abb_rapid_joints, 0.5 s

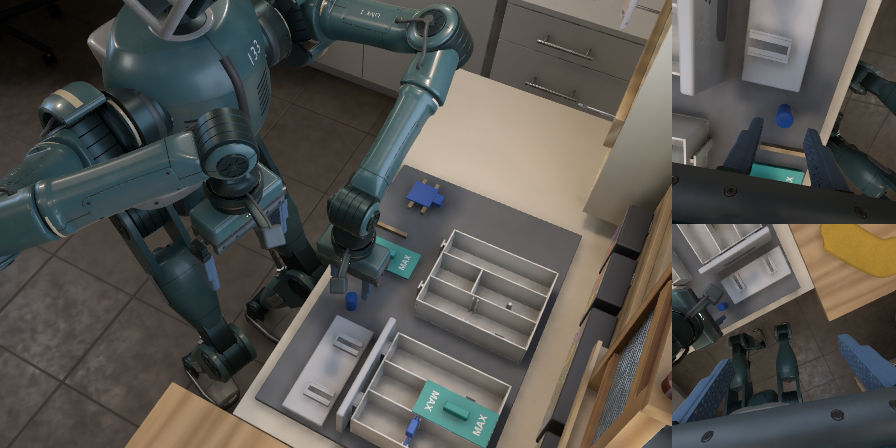R joints 134 46 -101 105 -56 102 -120, 379 -198 343, 0 0 -100, 0 -100 0, 110. L joints 108 7 -116 95 -73 66 4, 416 -21 83, 1 0 -100, -97 -23 -1, 44. Torso joints 366. Base. Camera 810 -496 1108, -40 43 -81, 73 68 0
T_ROB_R: MoveAbsJ [133.8,46.5,-101.3,105.2,-55.6,102.3,-120.4], vmax, fine, tool0;
T_ROB_R: g_MoveTo 110.0;
T_ROB_L: MoveAbsJ [108.2,6.6,-116.2,94.7,-73.0,65.7,3.8], vmax, fine, tool0;
T_ROB_L: g_MoveTo 43.9;
Set_torso [366.0];
Set_base [0.0,0.0,0.0];

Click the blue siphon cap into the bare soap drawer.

T_ROB_R: MoveAbsJ [133.8,46.6,-101.3,105.4,-55.6,102.2,-120.4], vmax, fine, tool0;
T_ROB_L: MoveAbsJ [104.2,5.0,-120.3,93.9,-76.6,61.0,5.1], vmax, fine, tool0;
Set_base [-0.1,0.0,0.0];
